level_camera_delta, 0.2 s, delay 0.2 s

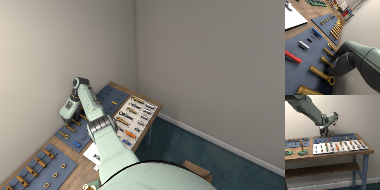R -434 755 441, -19 98 6, -54 -5 -84, 9, tips 19 36 149, 21 76 150, 8 52 90, -13 49 79. Base. Camera 790, 0 76 65, 100 0 0

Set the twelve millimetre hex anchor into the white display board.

R500505500500500500491t500509500i500494500m500500500r500500500
